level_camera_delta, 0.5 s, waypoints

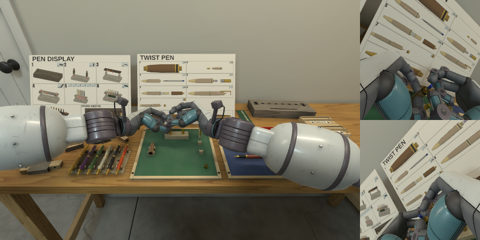R -41 324 539, -95 25 18, 18 0 98, 8, tips 24 38 134, 26 78 135, 9 54 91. L -32 365 540, 91 40 7, 12 -10 -99, 0, tips 23 -43 132, 28 -71 136, 9 -56 79. Base. Head 0 32. Camera 420, 0 53 85, 100 0 0

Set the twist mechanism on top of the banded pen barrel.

R515497498500500500501t500500500i500500500m500500502 L500500500t503482492i503520487m500500501 B500500500 E500500
